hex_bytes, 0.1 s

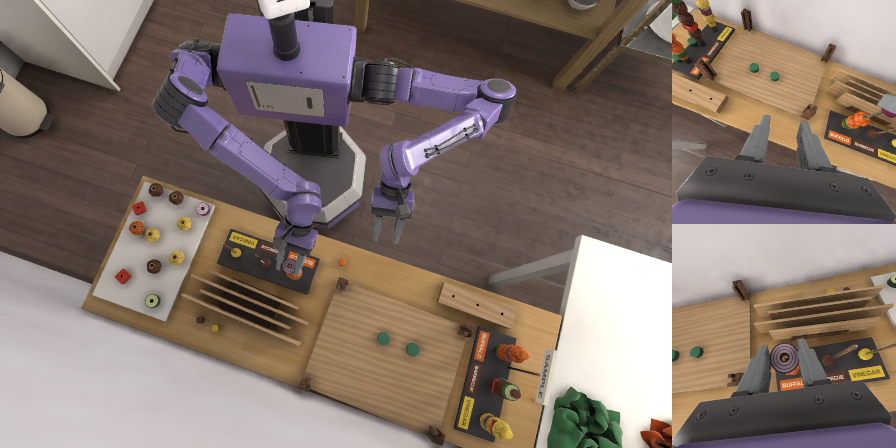R -123 1100 146, -22 74 -63, -94 0 33, 38. L 121 1054 216, -8 74 -67, -99 0 12, 39. Base. Camera 1303, 0 97 23, 100 0 0

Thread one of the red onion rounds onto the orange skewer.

7F87FE8118008008009A880080080080080080096E800800800
